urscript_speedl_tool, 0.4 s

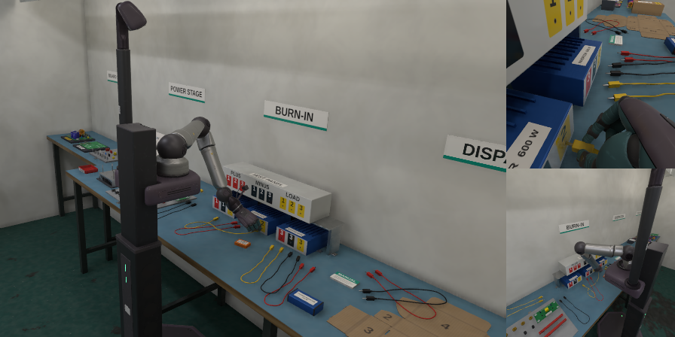R 67 851 1770, 41 84 35, 64 0 -77, 1, tips 17 35 124, 18 57 126, 6 45 63, -10 43 56, -22 42 51. Base. Camera 887, 2 29 96, 100 -5 0

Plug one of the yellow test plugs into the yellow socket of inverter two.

speedl(in_tool([0.007, -0.001, 0.003, 0.00, 0.00, 0.00]), a=5)
rq_move(255)
set_thumb([0.000, 0.000, 0.000])
set_index([0.000, 0.000, 0.000])
set_middle([0.000, 0.000, 0.000])
set_ring([0.000, 0.000, 0.000])
set_little([0.000, 0.000, 0.000])
set_base([0.000, 0.000, 0.000])
